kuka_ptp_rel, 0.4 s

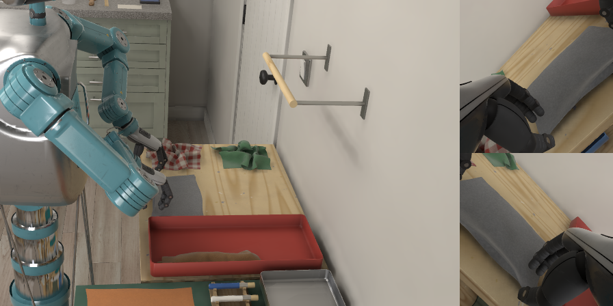R joints 52 19 -102 116 5 -94 100, 325 -14 43, 3 0 -100, 100 6 3, 30, tips 15 24 124, 21 70 126, 4 70 126. L joints 60 53 -113 132 -2 -75 101, 323 185 44, 3 0 -100, -100 7 -3, 31, tips 15 -24 125, 21 -70 126, 4 -70 125. Torso joints 390. Base. Camera 240 -1553 1019, 17 87 -46, 99 -15 8

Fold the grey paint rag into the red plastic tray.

R: PTP_REL {A1 5.13, A2 3.35, A3 1.30, A4 1.95, A5 5.92, A6 8.45, A7 -9.35}
R: GRIP(32.3)
L: PTP_REL {A1 5.89, A2 3.86, A3 -1.62, A4 1.46, A5 4.21, A6 9.74, A7 -9.76}
L: GRIP(31.9)
